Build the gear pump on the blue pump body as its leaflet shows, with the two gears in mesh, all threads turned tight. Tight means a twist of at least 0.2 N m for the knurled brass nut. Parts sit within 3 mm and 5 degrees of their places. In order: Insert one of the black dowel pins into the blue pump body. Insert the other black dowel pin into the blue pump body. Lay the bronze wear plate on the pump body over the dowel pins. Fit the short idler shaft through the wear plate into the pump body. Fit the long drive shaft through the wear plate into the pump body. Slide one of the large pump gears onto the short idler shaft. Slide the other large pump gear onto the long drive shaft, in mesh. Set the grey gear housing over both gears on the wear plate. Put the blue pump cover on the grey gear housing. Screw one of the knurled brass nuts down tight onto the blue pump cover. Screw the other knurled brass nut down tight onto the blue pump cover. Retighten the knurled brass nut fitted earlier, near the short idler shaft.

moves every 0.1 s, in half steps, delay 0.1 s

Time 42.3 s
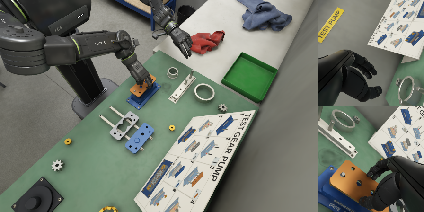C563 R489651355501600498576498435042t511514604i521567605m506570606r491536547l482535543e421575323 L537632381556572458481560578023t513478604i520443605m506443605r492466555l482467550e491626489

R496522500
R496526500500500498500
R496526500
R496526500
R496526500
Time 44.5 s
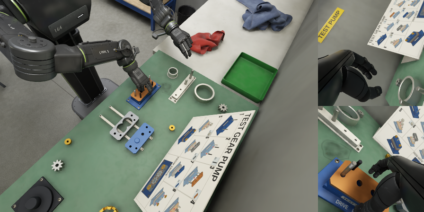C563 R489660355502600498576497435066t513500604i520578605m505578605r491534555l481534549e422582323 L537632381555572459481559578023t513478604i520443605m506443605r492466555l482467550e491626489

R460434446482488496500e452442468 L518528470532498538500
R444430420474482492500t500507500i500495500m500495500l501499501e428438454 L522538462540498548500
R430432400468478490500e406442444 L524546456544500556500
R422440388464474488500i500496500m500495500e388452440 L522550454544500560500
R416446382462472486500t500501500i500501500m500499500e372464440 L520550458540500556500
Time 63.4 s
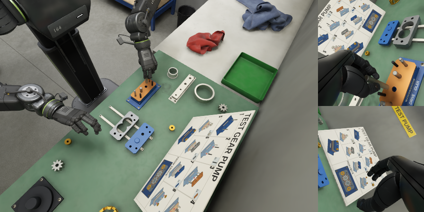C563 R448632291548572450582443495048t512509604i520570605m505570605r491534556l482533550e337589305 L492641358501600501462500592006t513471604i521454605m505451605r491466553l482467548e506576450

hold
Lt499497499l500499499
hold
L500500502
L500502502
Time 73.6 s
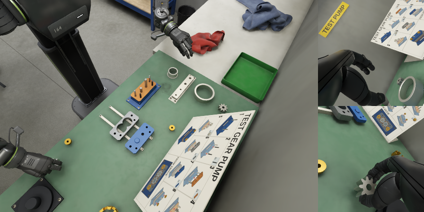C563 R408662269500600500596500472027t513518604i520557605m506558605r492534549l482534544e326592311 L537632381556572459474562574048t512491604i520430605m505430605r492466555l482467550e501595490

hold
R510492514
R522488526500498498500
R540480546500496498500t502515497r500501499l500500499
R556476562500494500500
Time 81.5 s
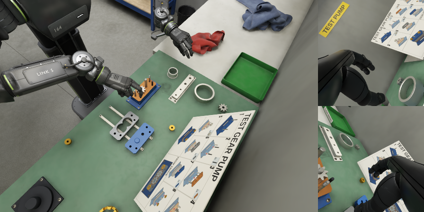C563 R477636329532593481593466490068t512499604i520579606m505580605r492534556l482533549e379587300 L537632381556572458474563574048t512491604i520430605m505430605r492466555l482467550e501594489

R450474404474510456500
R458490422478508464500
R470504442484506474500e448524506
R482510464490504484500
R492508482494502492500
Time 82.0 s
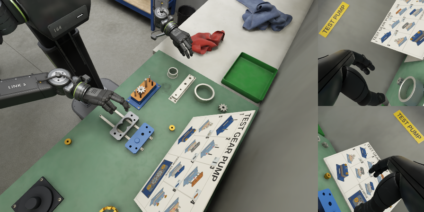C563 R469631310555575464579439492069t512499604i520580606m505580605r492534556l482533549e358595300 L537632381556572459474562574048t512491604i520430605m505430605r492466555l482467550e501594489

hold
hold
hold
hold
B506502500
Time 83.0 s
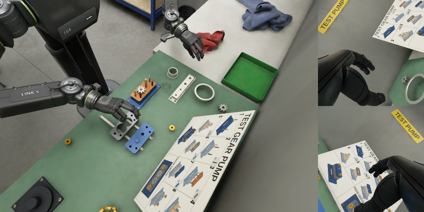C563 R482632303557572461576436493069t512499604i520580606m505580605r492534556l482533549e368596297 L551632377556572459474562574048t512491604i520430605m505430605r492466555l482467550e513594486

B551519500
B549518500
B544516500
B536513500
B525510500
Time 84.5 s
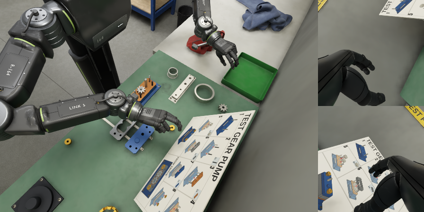C563 R514632294557572461576436493069t512499604i520580606m505580605r492534556l482533549e402596286 L583632367556572459474562574048t512491604i520430605m505430605r492466555l482467550e547594476

hold
hold
L500508488506498506500
L502518472512496516500
L504532450520492526500
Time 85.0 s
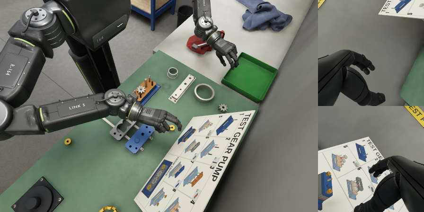C563 R514632294557572461576436493069t512499604i520580606m505580605r492534556l482533549e402596286 L583633367555574460473561575048t512491604i520430605m505430605r492466555l482467550e547594475

L506542432528488536500
L508554418532486544500
L508560412534486550500
L508566410534484552500e508462340
L508568410532484554500
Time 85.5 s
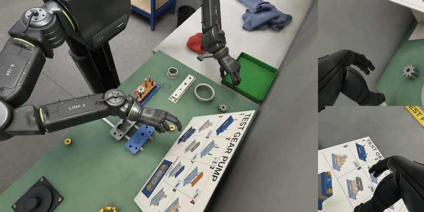C563 R514632294557572461576436493069t512499604i520580606m505580605r492534556l482533549e402596286 L584645352532593481452533581048t512491604i520430605m505430605r492466555l482467550e553589454

L508566418526486548500
L508560430520488542500
L504550450512492530500
L502538470506494520500
L500524486
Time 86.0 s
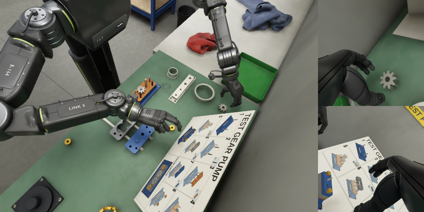C563 R514632293557572461576436493069t512499604i520580606m505580605r492534556l482533549e402595286 L585658337502600499439502579048t512491604i520430605m505430605r492466555l482467550e550588425

hold
hold
hold
hold
L496506498
L494512494
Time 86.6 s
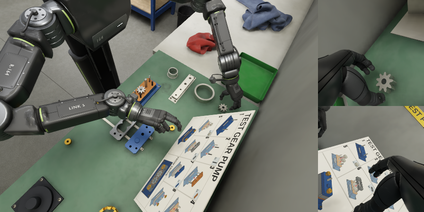C563 R514632293557572461576436493069t512499604i520580606m505580605r492534556l482533549e402595286 L585661336500600500438500579048t512491604i520430605m505430605r492466555l482467550e549591422

L492520492
L492524492
L494526496500500498500
L496526498
L498522502
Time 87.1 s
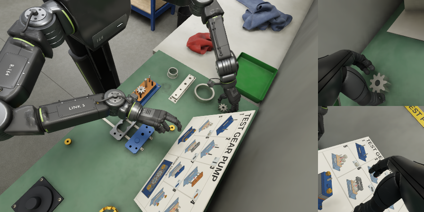C563 R514632293557572461576436493069t512499604i520580606m505580605r492534556l482533549e402595286 L584665334500600500438500579048t512491604i520430605m505430605r492466555l482467550e548594419

L500516502
L498510502500500500500
L498506502
hold
hold
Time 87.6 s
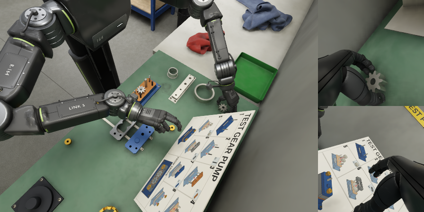C563 R514632293557572461576436493069t512499604i520580606m505580605r492534556l482533549e402595286 L584669334500600500438500579048t512491604i520430605m505430605r492466555l482467550e548596418

hold
Lt500494500i500505500m500505500
hold
Lt500495500i500505500m500505500
Lt500496500i500505500m500504500
Lt500496500i500505500m500504500
Lt500496500i500505500m500504500
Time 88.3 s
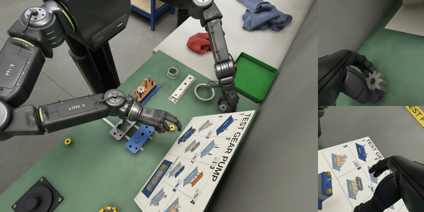C563 R514632293557572461576436493069t512499604i520580606m505580605r492534556l482533549e402595286 L584669334500600500438500579036t513485604i520437605m505436605r492466555l482467550e548596418

Lt500501500i500505500m500504500
Li500503500m500504500
Li499500500m500504500
Lm500504500
Lt500498500i500501500m501500500
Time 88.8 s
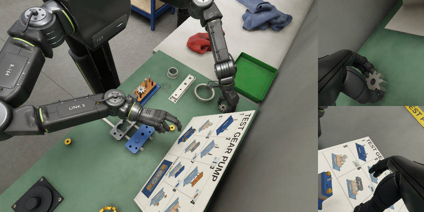C563 R514632293557572461576436493069t512499604i520580606m505580605r492534556l482533549e402595286 L584669333500600500438500579031t512485605i520442605m505442605r492466555l482467550e548596418

Lt501492499i500504499m500502499
Lt501486497i500507498m500505498r500500498l500500498
Lt501484496i499508498m500507497
Lt501485497r500500497l501500498
L498494502i499508498m500507498l501500498
L498490502r500500498
L498482504r500500498l500500498
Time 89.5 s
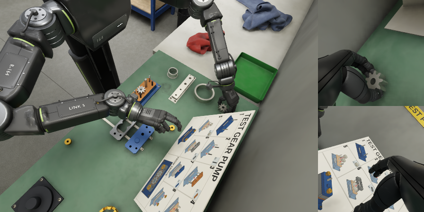C563 R514632293557572461576436493069t512499604i520580606m505580605r492534556l482533549e402595286 L584668334500600500438500579027t513483604i520443605m506443605r492466552l483467547e548596418

L498474504
L498464504r500500498l500500498e502474504
L498446502
L498424502r500499498l500499498
L498406502
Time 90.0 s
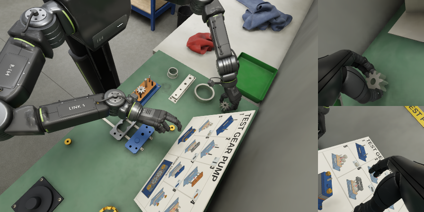C563 R514632293557572461576436493069t512499604i520580606m505580605r492534556l482533549e402595286 L584662334501600500438500579027t513483604i520443605m506443605r492466549l482467544e548592419

L498392504
L498394504
L498410502t501485497r500499499l500499500e498456506
L498436502
L498464502
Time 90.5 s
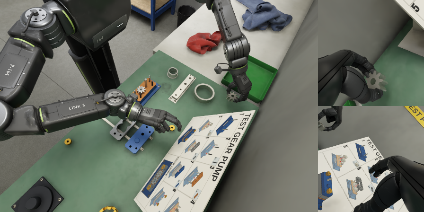C563 R514632294557572461576436493069t512499604i520580606m505580605r492534556l482533549e402595286 L584642334501600500438500579027t513483604i520443605m506443605r492465548l482466543e549582423

hold
hold
hold
B499500500
B493504500
B482511500
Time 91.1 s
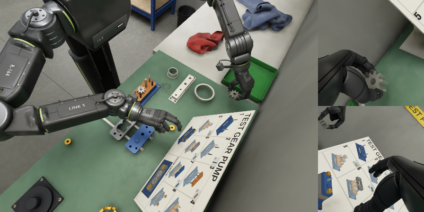C563 R514632293557572461576436493069t512499604i520580606m505580605r492534556l482533549e402596286 L584639334500600500438500579027t513482604i520443605m506443605r492465548l482465543e549579423

B470519500
B460525500
B454530500
B451531500
B452530500
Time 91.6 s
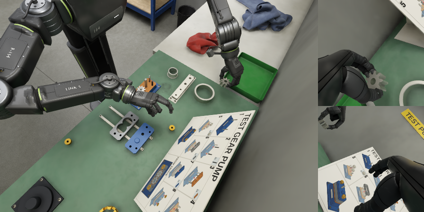C563 R506632313558572461576436493069t512499604i520580606m505580605r492534556l482533549e395595305 L577638353501600500438500579027t513482604i520443605m506443605r492465548l482465543e542579443

B458526500
B467521500
B477514500
B489507500
hold
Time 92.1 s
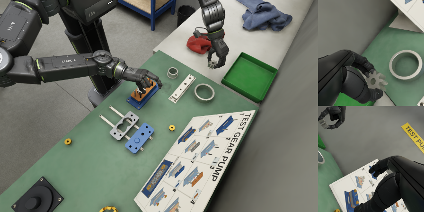C563 R498631336557572461576436493069t512499604i520580606m505580605r492534556l482533549e387596327 L568638376500600500438500579027t513482604i520443605m506443605r492465548l482465543e533580464

hold
hold
hold
hold
hold
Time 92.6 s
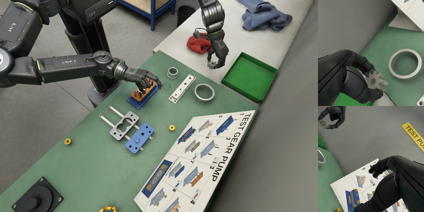C563 R498632335557572462576436493069t512499604i520580606m505580605r492534556l482533549e386596328 L569639375500600500438500579027t513482604i520443605m506443605r492465548l482465543e533579465

hold
hold
L484498498
L466496496
L440496490
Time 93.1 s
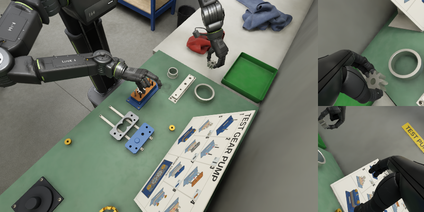C563 R498632335557572462576436493069t512499604i520580606m505580605r492534556l482533549e386596328 L568639375500600500438500579027t513482604i520443605m506443605r492465548l482465543e533579465

L418496484
L396498478
L382498476e488478478
L372498474e484478468
L368498474e480478460
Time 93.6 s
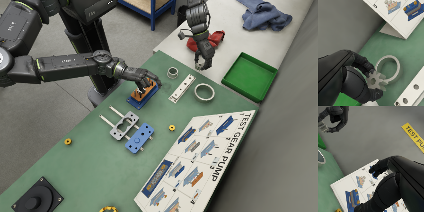C563 R498632336557572461576436493069t512499604i520580606m505580605r492534556l482533549e386596328 L551639371501600500438500579027t513482604i520443605m506443605r492465548l482465543e532576464

L368498472e476480454
L370498472500502502500
L370500472
L370500474
L370502474e460494436
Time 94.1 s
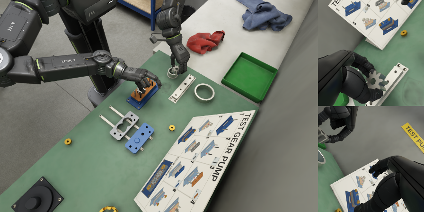C563 R498632335557572461576436493069t512499604i520580606m505580605r492534556l482533549e386596328 L523639365500600500439500579027t513482604i520443605m506443605r492465548l482465543e527572454

L372504474e456496434
L384504476e456498438
L402506480e460504446
L430508488e470504462
L452508492
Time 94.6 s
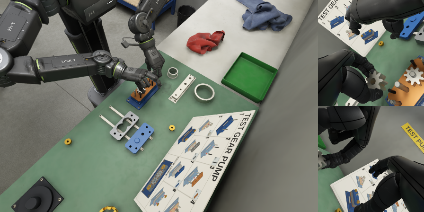C563 R498632335557572461576436493069t512499604i520580606m505580605r492534556l482533549e386595328 L498640359500600500439500579027t513482604i520443605m506443605r492465548l482465543e518571441

L474504498
hold
hold
hold
hold
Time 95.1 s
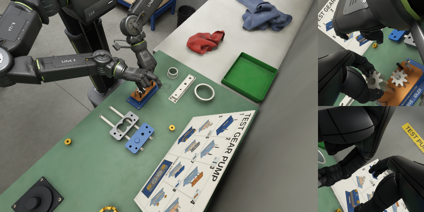C563 R498632335557572461576436493069t512499604i520580606m505580605r492534556l482533549e386596328 L492641358500600500439500579027t513482604i520443605m506443605r492465548l482465543e516571438

L500504504
L500508506498502500500
L500510506
L500510506
L500510504
L500512504
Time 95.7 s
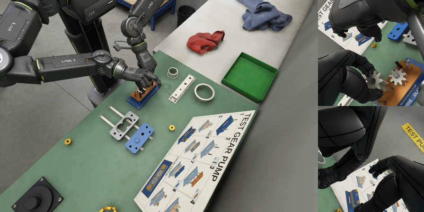C563 R498632335557572461576436493069t512499604i520580606m505580605r492534556l482533549e386596328 L492643358500600500440500580027t513482604i520443605m506443605r492465548l482465543e516572438

L500518504
L500524504
L500528502
L498530502
L498530502
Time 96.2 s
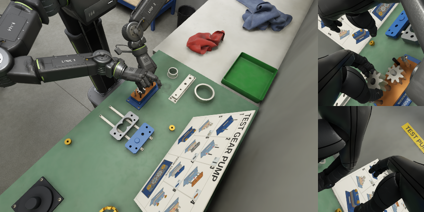C563 R498632335557572461576436493069t512499604i520580606m505580605r492534556l482533549e386596328 L492648358500600500440500580027t513482604i520443605m506443605r492465548l482465543e516575437

L500528504
L500524504
L500518504
L500516502
L500518504
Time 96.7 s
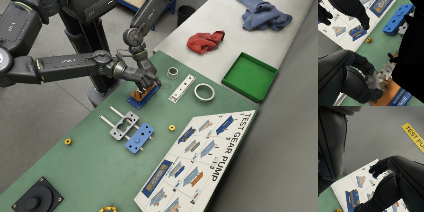C563 R498632335558572461576436493069t512499604i520580606m505580605r492534556l482533549e386596328 L492654358500600500440500580027t513482604i520443605m506443605r492465548l482465543e516579436

L500522504
L500524504
L500522502e498528494
L502518502t503485497i499507499r499499499e500532496
L502514504
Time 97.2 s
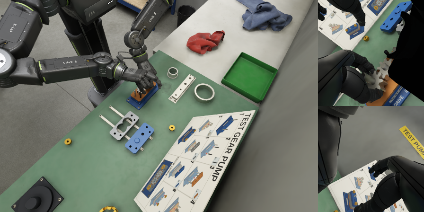C563 R498633335560569459574433496069t512499604i520580606m505580605r492534556l482533549e387597328 L491657358498600500440499580027t512482604i520443605m506443605r492465548l482465543e517582436

L502512504500498494500
hold
hold
hold
R494506502
R490520500
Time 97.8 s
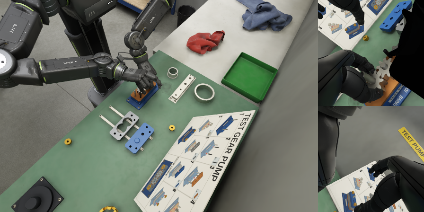C563 R498632335561567458573432496069t512499604i520580606m505580605r492534556l482533549e386598328 L491657358498600499440499580027t513482604i520443606m506443605r491464547l482465543e517585437

R476538486
R462548468508500510500 L500502502
R442546444510506514500
R428536430514512522500 L500502502t500489497i499506498m499505498
R424522424522522532500 Lt500496499i500502499m500502499
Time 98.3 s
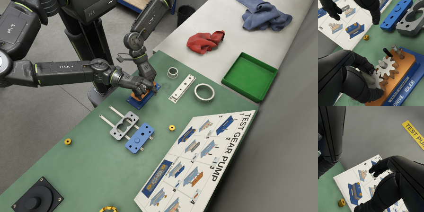C563 R493640331557572461577436493069t512499604i520580606m505580605r492534556l482533549e381599329 L492658358500600500439500580027t514482604i520443606m506443605r491464547l482465543e517585436

R430514428530530540500 L500498504t501500500i500499500m500499500
R440512438538534544500e484458502 L502480506t501501500i500498500m500498500e500502500
R446512444544536546500 L508460510498502496500e508474512
R452518450548536544500 L522434520494508488500t500501500i500498500m500498500e516450526
R456526456548534540500 L538418534490516480500t499504500i500494500m500494500r500500501l500500501
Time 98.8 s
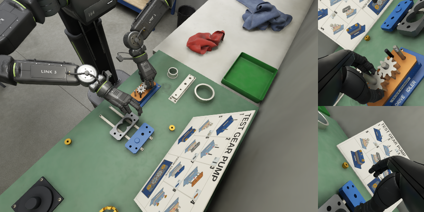C563 R478645315528592471586463465069t512499604i520580606m505580605r492534556l482533549e373591331 L492656358501600500440501580031t514485604i520441605m505441605r491464547l482465543e517584437

R462538464544530534500 L558416552486524470500t499509500i500488500m500489500r500501504
R470546470538526526500 L574422566482530462500t499514500i500485500m500485500r500501503l501502504
R482548482526518516500 L588436578476534456500t499516500i500483500m500483500r500501505l500501503e556456612
R490544490516512510500 L596448584470536454500t500515499i500487500m500484500r500500503e558474630
R494528498 L600460588464538456500t500508500r500500503l500500501e558500650
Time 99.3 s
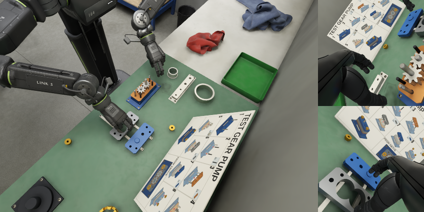C563 R469653308502600497581497441069t512499604i520580606m505580605r492534556l482533549e377589330 L505640368521597486456522587062t513499605i520424606m505424605r491465551l482467546e526572452

R496514502502502502500 L600470590462538458500i500496500l501500501
L594478584462536464500
L582486576466532470500r500500501l500500501
R500498502 L564494560472524476500l500500501e512556626
L548498544480518482500r500501501l500500501e502542588
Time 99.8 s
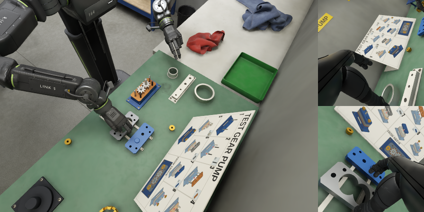C563 R469657307500600500579500439069t512499604i520580606m505580605r492534556l482533549e378590329 L526632384539580454490553584080t513507604i520415606m505414605r491465554l482466548e536577485

L528500526488510490500
Ll500500501
L504500506
hold
hold
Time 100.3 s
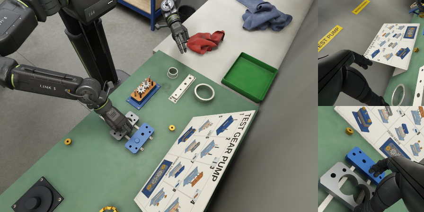C563 R469657307500600500579500439069t512499604i520580606m505580605r492534556l482533549e378590329 L532632389541572444501561579080t513507604i520415606m505414605r491466555l481466549e536582497

hold
hold
hold
R500498504
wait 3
R500506508
R502512514
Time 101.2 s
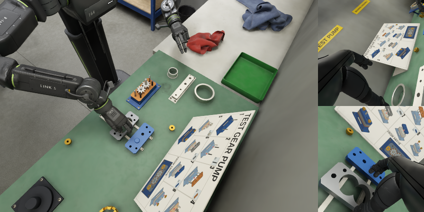C563 R469657307500600500579500439069t512499604i520580606m505580605r492534556l482533549e378590329 L533632389541572444501561579080t513507604i520415606m505414605r491466555l481466549e536582497

R504522516
R504526516
R502530510
R500528506
R500524504
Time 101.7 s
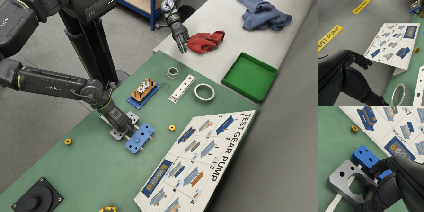C563 R469663310500600500579500439069t512499604i520580606m505580605r492534556l482533549e380591329 L533632389541572444501561579080t513507604i520415606m505414605r491466555l481466549e536582497

R500518504
R498512502
R498508502
hold
R500500502
